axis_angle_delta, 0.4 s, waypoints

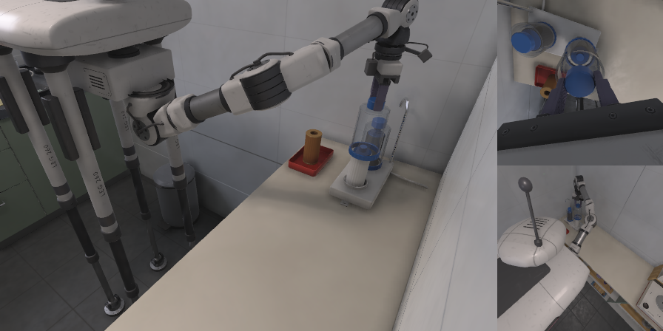R 739 341 316, 0 0 -100, 46 -89 0, 43. Base. Camera 872 -501 658, -44 69 -58, 84 54 0

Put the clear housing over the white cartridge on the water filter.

position: -0.2 0.0 -8.0; rotation: 0.06 0.05 1.00 0.5; gripper: 3.3
base: 0.0 0.0 0.0
